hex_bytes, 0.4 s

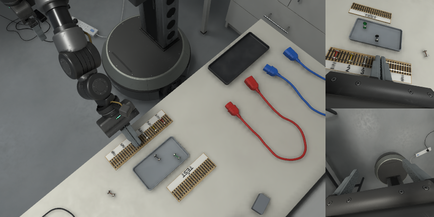R -453 716 601, 0 100 0, -66 0 75, 110. L -103 789 223, 47 71 -53, -75 0 -67, 2. Camera 822, -3 92 38, 100 3 0

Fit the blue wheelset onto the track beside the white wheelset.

8008018008008008010007E080B825800800800F47
